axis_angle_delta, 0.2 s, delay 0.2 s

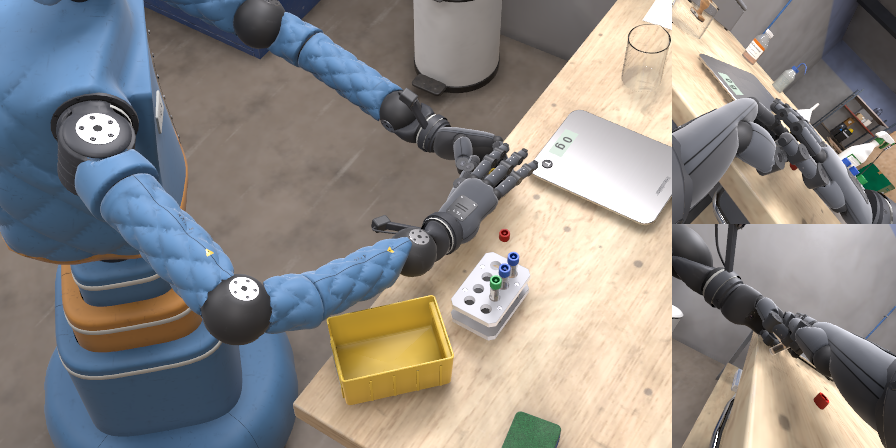R 640 -278 1, 46 35 -82, 65 49 57, 28, tips 58 103 74, 33 144 95, 6 151 103, -22 144 97. L 653 -269 42, 3 -100 -9, -100 -3 0, 0, tips 17 -39 120, 24 -54 124, 6 -48 120, -14 -43 56. Camera 314 -1375 1409, 5 62 -78, 98 -17 -7

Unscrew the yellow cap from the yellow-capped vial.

right position: 0.0 0.0 -0.2; rotation: -0.16 0.98 0.10 0.2; gripper: 2.7; thumb: 0.0 0.0 0.0; index: 0.0 -0.3 0.4; middle: 0.0 0.1 -0.2; ring: 0.0 0.0 0.0
left position: 0.0 0.0 -0.1; rotation: 0.54 0.84 0.03 0.2; gripper: 2.4; thumb: -0.1 1.3 0.2; index: 0.1 -1.4 0.1; middle: 0.0 -1.9 0.4; ring: 0.0 0.3 0.6
